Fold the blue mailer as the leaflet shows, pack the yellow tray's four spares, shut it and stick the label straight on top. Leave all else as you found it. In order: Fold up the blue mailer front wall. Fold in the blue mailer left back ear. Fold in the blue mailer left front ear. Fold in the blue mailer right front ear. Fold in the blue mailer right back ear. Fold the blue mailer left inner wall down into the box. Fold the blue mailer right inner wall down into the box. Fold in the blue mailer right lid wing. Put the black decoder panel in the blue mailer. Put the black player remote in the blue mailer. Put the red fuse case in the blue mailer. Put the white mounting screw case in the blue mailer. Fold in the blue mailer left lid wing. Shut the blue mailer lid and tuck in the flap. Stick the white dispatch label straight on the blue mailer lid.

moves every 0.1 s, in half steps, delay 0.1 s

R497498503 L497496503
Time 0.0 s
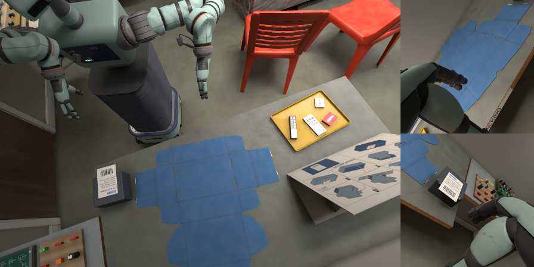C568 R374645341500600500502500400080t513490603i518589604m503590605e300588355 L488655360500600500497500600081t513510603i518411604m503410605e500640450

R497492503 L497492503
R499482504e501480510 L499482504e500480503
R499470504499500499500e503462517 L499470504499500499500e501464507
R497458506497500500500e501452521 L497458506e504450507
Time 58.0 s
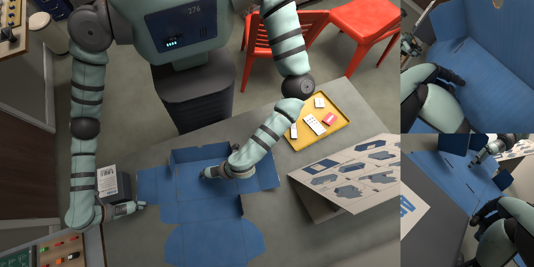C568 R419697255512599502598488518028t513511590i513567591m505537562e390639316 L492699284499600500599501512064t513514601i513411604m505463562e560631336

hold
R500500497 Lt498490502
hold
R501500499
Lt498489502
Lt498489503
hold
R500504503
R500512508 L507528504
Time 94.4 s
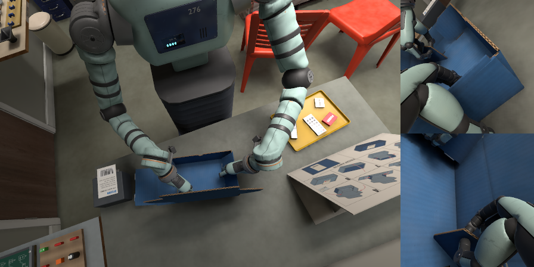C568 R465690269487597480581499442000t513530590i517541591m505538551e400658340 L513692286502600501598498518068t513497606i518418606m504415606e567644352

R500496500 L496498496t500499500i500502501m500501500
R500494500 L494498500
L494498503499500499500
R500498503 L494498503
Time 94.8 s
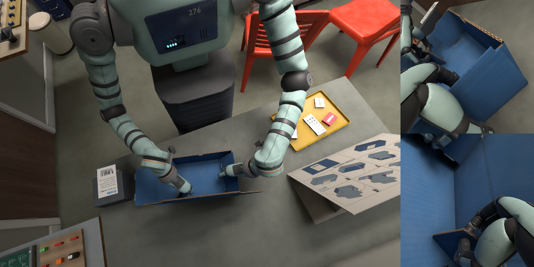C568 R465690268487597481581499442000t513530590i517541591m505538552e400658340 L511692285500600501599500511066t513496606i518419607m504415606e565643350

L494498503
L494498500
L494498500m500501500
L496502501t500498500i500502500
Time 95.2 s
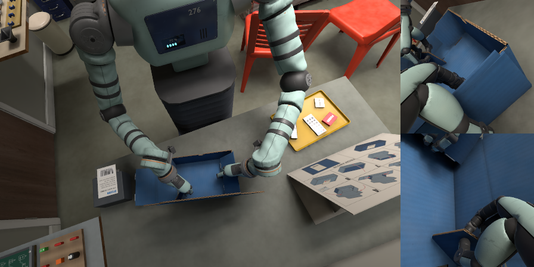C568 R465690268487597481581499442000t513530590i517541591m505538552e400658340 L510692284501600500599499511066t513496606i518420607m504416606e565643349

L500506503t500497500m500501500
L503508503t500496500i500502500m500501500
L506508503i500503500m500502500
L506506503500500503500t500497500i500504500m500503500
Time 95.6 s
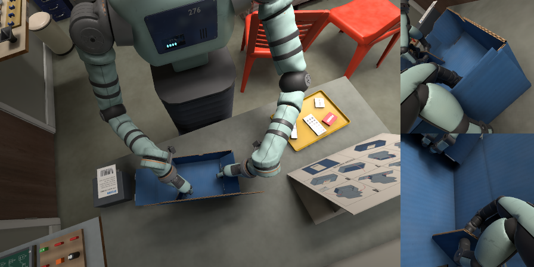C568 R465690268487597481581499442000t513530590i517541591m505538552e400658340 L510694285501600500599499511061t513493606i518421607m504417606e564644350

L507504501499500507500t500496500i500505500
L507500501498500510500t500494499i500505500m500503500
L508498503497500511500t500493499i500506500m500503500
L508498503498500513500t500492499i500508500m500505500
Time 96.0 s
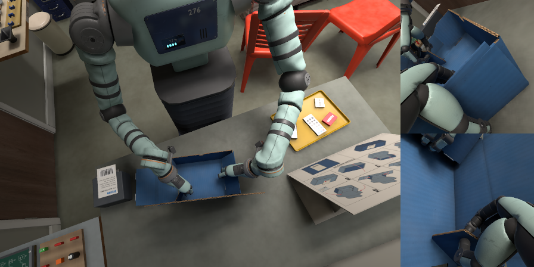C568 R465690268487597481581499442000t513530590i517541591m505538552e400658340 L511695285495600499599505511053t513487606i517423606m504420606e564645351

L506498503500500508500t500490498i500513499m500508499
Lt500488497i500515499m500510499
Lt501488497i500516498m500510499
R499498501 L499496501t501486496i500516498m500509499
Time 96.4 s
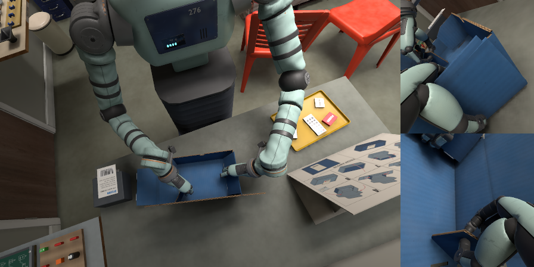C568 R465689268487597481581499442000t513530590i517541591m505538552e400658340 L512695285490600499599510512039t513480604i517429606m504427605e565645352

L499496501t501485496i500516498m500509499
Lt501483495i500516497m500508499
Lt501482495i500516497m500508499
Lt501481494
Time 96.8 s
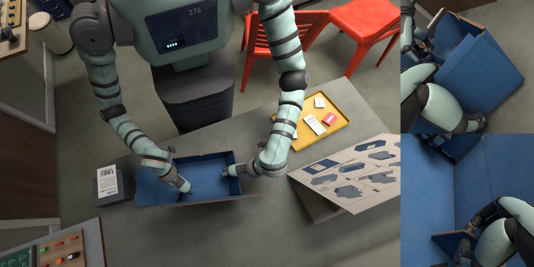C568 R465689268487597481581499442000t513530590i517541591m505538552e400658340 L512695285491600499599509512032t514478603i517434606m504433605e565645352

R500500503
R501502504499500499500 L501492504498500510500t501479493i499516496m500507498
L507490507497500517500
R501502504497500500500 L508490506496500518500t501478493i500517496m500508498
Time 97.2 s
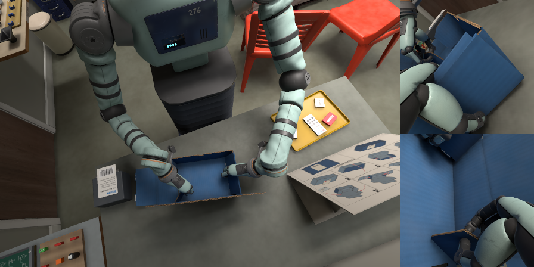C568 R466689269488597480581498442000t513530590i517541591m505538552e400658340 L512695285488599499599512512030t514477603i517435606m504434606e565646353

L507492504497500517500t501475491i500519495m500509498
L506494503498500513500t502473489i500519495
Lt502471488i499519495m500508498
hold
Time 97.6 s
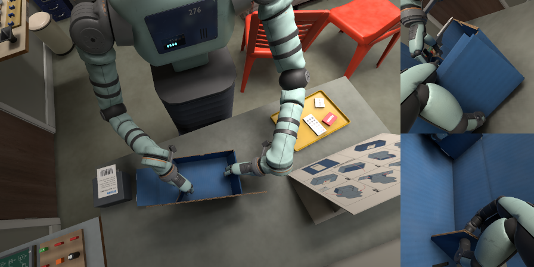C568 R466689269488597479581498442000t513530590i517541591m505538552e400658341 L513694285480598498597520512025t514477604i518439605m504438605e566647355

Lt502470487
hold
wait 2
L504494501499500507500
L508492503498500510500
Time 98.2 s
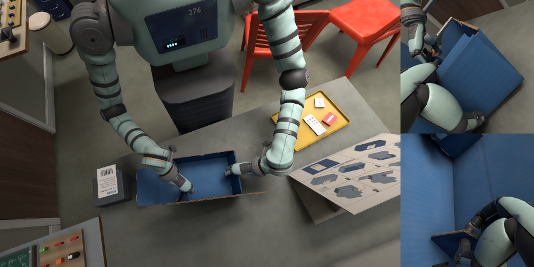C568 R466689269488597479581498442000t513530590i517541591m505538552e400658341 L513694285481598498597519512024t513476604i517440605m504439605e566647355

L513490504
L513490504497502511500t503472488i500518494
hold
L503492503
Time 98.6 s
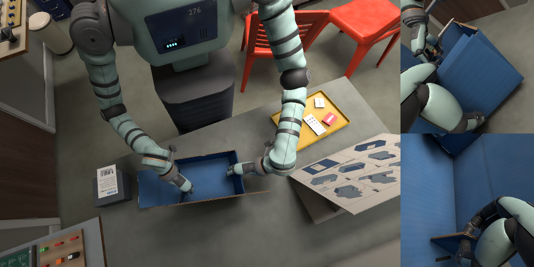C568 R466689269488597479582498442000t512530590i517541591m505538552e400658341 L515694286479598498597522511024t514477604i517440605m504440605e567646355

hold
hold
L501494504497500506500
L501498504497498506500
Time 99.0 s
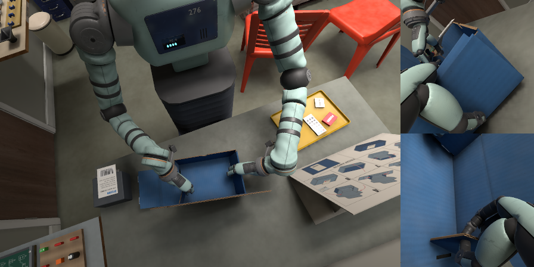C568 R466689269488597479582498442000t512530590i517541591m505538552e400658340 L515694286478598498597522511024t514477604i517440605m504440605e567646355

R497502500 L503500503499498504500
R499500499 L503500503t502470487i500517495
L503502506499498504500
R499500499 L503504506
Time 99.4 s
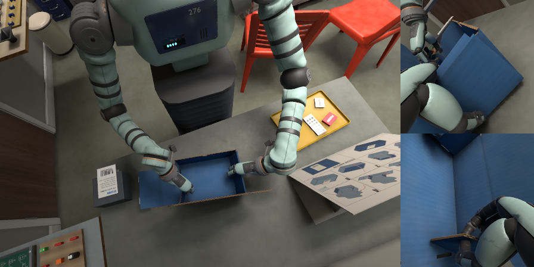C568 R466689269488597479582498442000t512530591i517541591m505538552e400658340 L516695286480598497597520513023t513476604i517441605m504440605e567647356

L504502504
L506500503500500506500
L507498504
Rt506520488 L507498504
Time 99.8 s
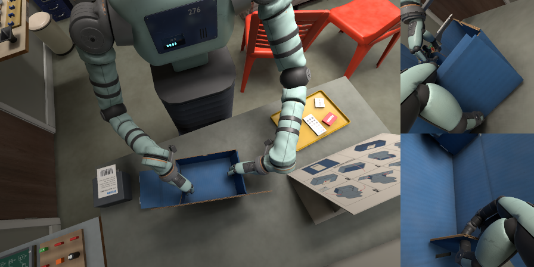C568 R466689269488597479582498442000t512530591i517541591m505538552e400658340 L516696286481598496597519514022t512475603i517441605m504440605e567647357

hold
hold
hold
L503502503501502504500t503479492i501513496m500503499
L503510503501500501500t502483494i501510497m500501499
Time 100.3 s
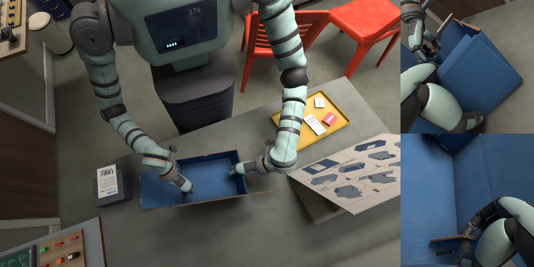C568 R466689269488597479582498442000t511530591i517541592m505538552e400658340 L517696286481598496597519514022t512475603i517441605m504440605e567647357

L504514504503500497500t502486496i501508498
L501516504504502493500t502489497i500507498m500501500
L501520504504502493500t502491498i500506498m500501500
L503520503504500493500i500505499m500501500
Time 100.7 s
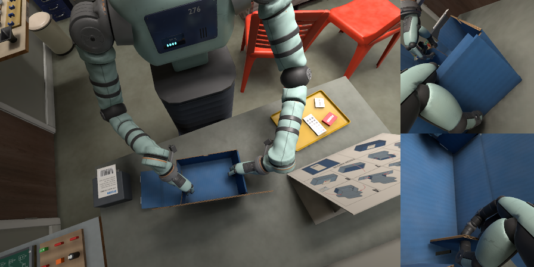C568 R466689269488597479582498442000t511530591i517541592m505538552e400658340 L517697286487599497598514514020t512474603i518442605m503440604e567647356

L503522503503500494500t502493498i500504499
L503520503t502492498i500506499m500502500
L504520504m500502500
Rt507520487
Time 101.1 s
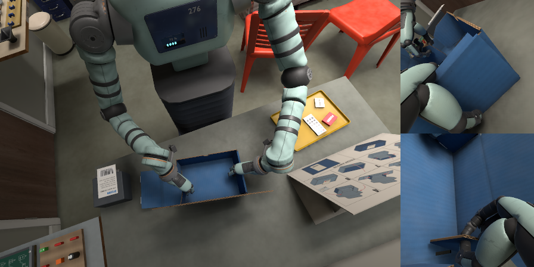C568 R466689269488597479582498442000t511530591i517542592m505538552e400658340 L518697286491600497598510514018t512473603i518443605m503441604e567646356

L504522504
Lt501493499
hold
Li500504499
hold
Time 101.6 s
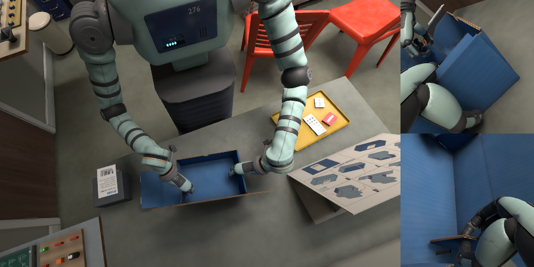C568 R466689269488597479582498442000t511530591i517542592m505538552e400658340 L518697286491600497598510514017t512472603i517444605m503443604e568646356

L504524504504502504500t502493498i500505499m500501500
L506528503506502509500
L507532504503502511500t502492498
L508534503503500514500
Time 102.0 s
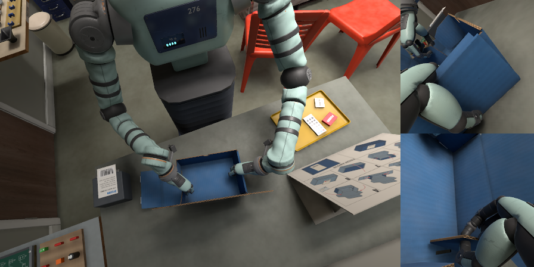C568 R466689269488597479582498442000t511530591i517542592m505538552e400658340 L518697286488599498598512514017t512473604i517445605m503443604e567646355

L510534504503500514500
L510532504
L511530503
L511530503504502504500
